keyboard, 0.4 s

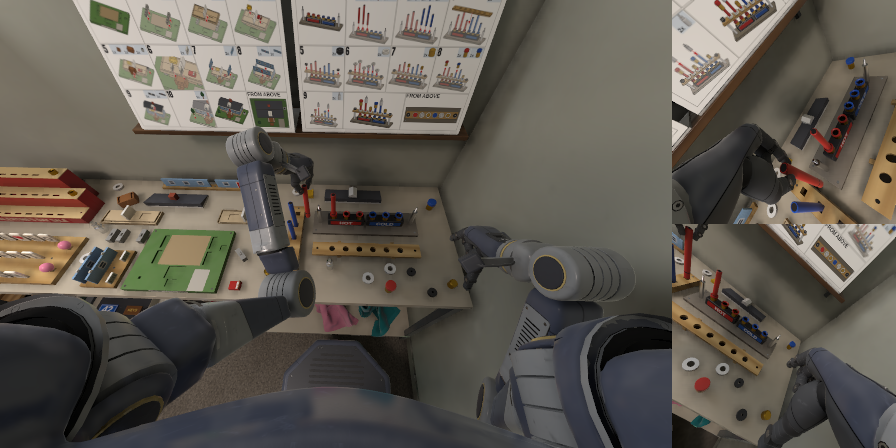R 282 468 216, 0 100 0, 3 0 100, 72, tips 15 -12 123, 15 106 124, 6 43 74, -10 40 67, -22 39 60. L -94 487 456, 0 100 1, -53 1 -85, 3, tips 15 -32 124, 18 -57 126, 7 -44 65, -10 -41 58, -22 -41 52. Base. Camera 699, 0 83 56, 100 0 0

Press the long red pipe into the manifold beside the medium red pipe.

R> x1 L> d82 r15 s21 x3 middle 0 -1 -2 ring -1 -2 -2 little 0 -1 -1
